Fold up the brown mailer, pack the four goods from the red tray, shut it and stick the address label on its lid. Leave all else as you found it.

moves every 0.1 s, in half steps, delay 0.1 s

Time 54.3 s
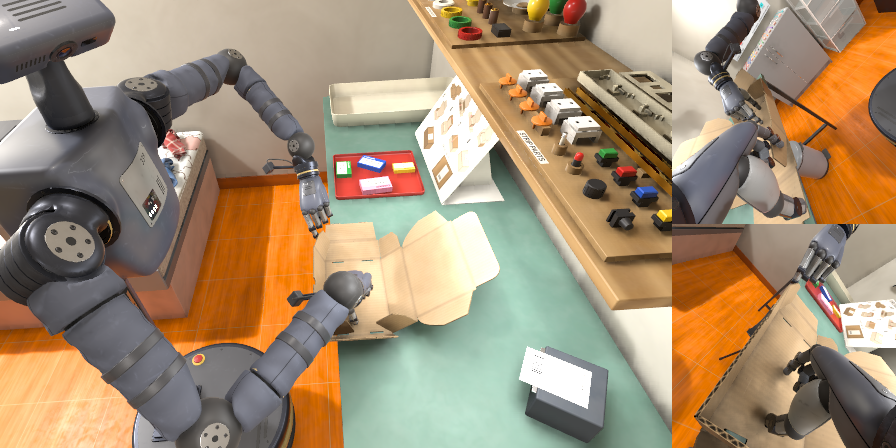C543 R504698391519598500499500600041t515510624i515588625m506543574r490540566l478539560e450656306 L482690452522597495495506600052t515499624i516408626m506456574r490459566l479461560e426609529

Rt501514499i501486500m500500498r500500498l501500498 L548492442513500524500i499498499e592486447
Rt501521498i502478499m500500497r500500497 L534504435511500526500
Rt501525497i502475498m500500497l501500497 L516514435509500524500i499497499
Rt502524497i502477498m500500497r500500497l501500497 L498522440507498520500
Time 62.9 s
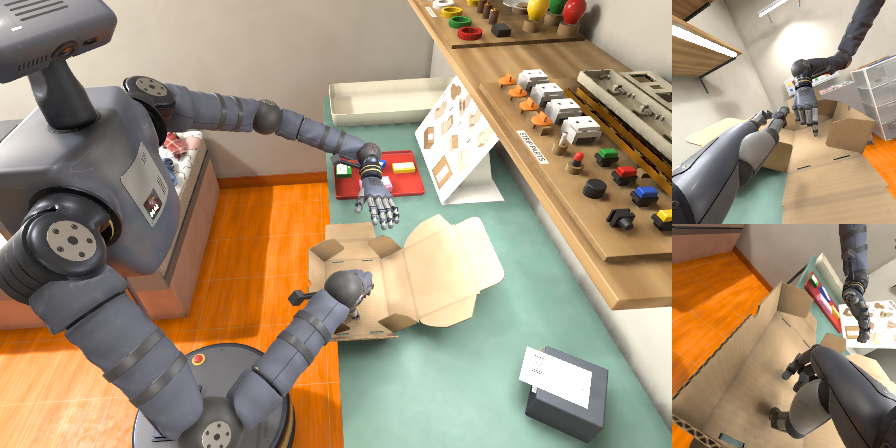C543 R505698392519598501499499600026t513519623i514577625m506544573r490541565l479539559e450656306 L514687448486579440474555579029t560399575i527358598m504351607r483361604l459383591e447635505

L504504498t497499501l500497497
L505506474500500512500t497500502e503516486
L506512444501500526500t499500500e513528464
L505520430499500530500e518532451
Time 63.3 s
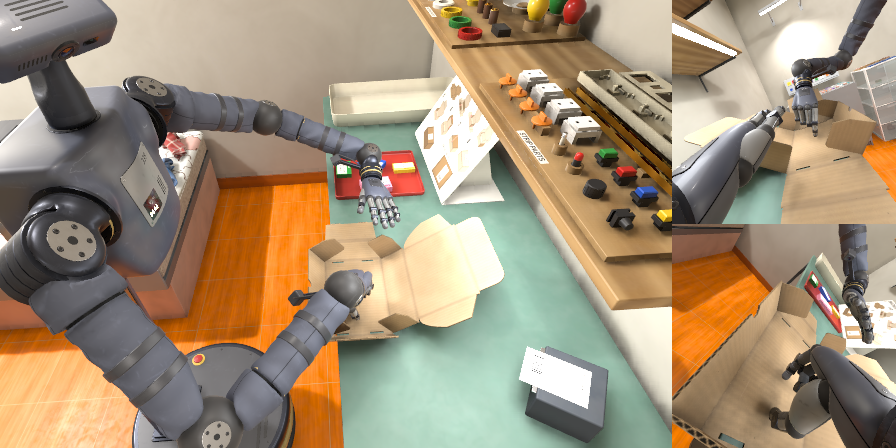C543 R504698392519598501499499600027t513519623i514577625m506544573r490541565l479539558e450656306 L514687446483579440472554579030t556396575i527356597m504346602r483356598l460378586e447637504

L506526432499500526500
L506536450501500516500
L507542468
L497534484
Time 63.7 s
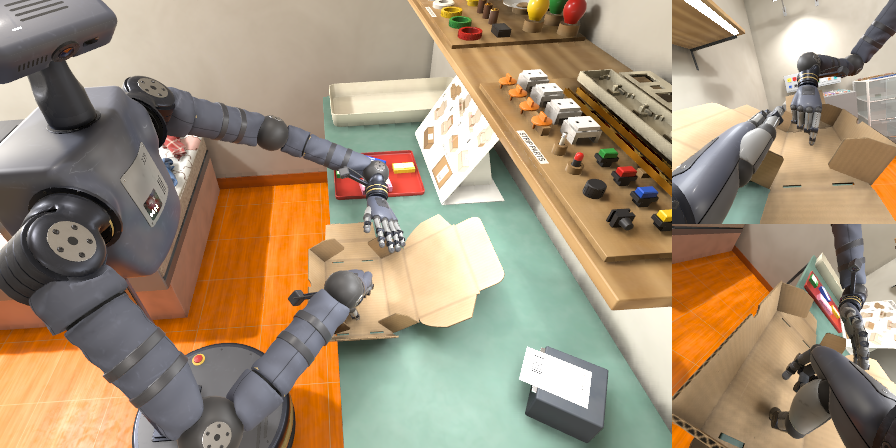C543 R505698392519598501499499600026t513519623i514577625m506544573r490541565l479539558e450656306 L514692432469574440463548579030t556396574i527356597m504346602r483356598l460377585e452642494

L486518491
L476504495500498498500
L470500495m500499498
L466500493500500498500m500500499
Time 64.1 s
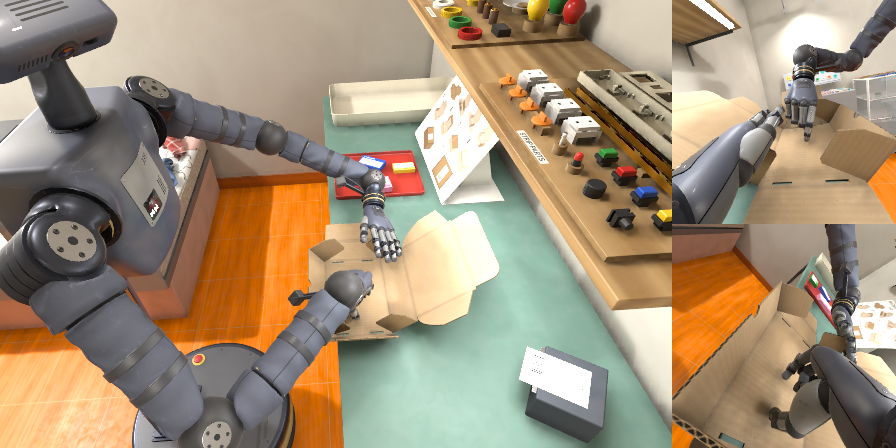C543 R505698392519598501499499600026t513519623i514577625m506544573r490541565l479539558e450656306 L511696429470574440463549579030t556396574i527356597m504346602r483355597l460377585e449645495

L466504491m500501500r499500500
L466504491m500500501
L466506493498500506500e479498523
L466508493498500510500
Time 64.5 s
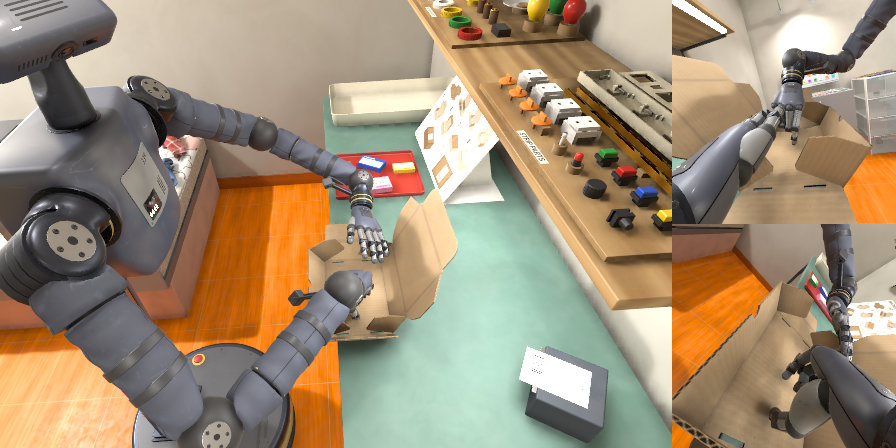C543 R505698392519598501499499600026t513519623i514577625m506544573r490541565l479539558e450656306 L502695427472575440464549579030t556396574i527356597m504347602r482355597l460377585e442646502

L468512493500500510500m500500499
L472516493500502510500m500501500
L480520497500500510500
L490528496m500501500l500501502
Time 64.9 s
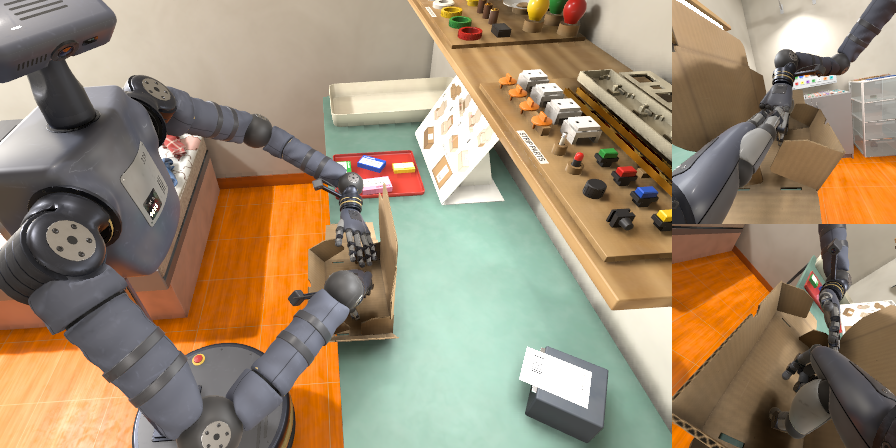C543 R505698392519598501499499600026t513519623i514577625m506544573r490541565l479539558e450656306 L495695426468573440461548579029t556396574i527356597m504348604r482355597l460376584e439645505

L494536498m500501500l500502503
L496538500500502508500m500501500
L494536500m500495494l498505506
hold
